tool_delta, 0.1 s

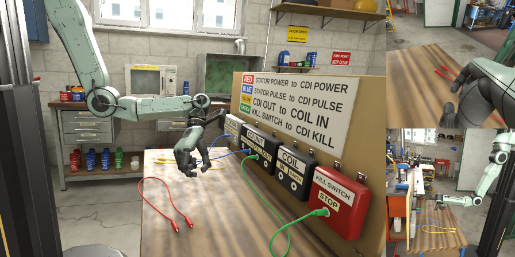R 33 325 630, 31 91 -28, -69 1 -73, 13, tips 22 34 129, 23 79 131, 8 52 89, -13 48 79. Base. Camera 395, 1 26 97, 100 -4 0

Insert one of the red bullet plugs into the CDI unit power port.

R519552522491501516499t500500500i500500500m500500500r500500500
